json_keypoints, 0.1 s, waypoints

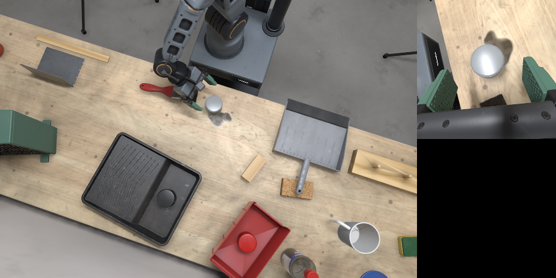R 324 8 100, 13 72 -68, 99 -17 1, 94. Camera 628 126 1173, -15 -5 -99, -32 95 0
{"arm": {"points": [308.6, -78.9, 181.7, 268.2, 17.5, 99.7, 380.5, -1.6, 101.0]}}

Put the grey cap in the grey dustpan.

{"arm": {"points": [311.2, -72.2, 171.8, 271.4, 24.8, 90.1, 383.5, 4.1, 90.6]}}
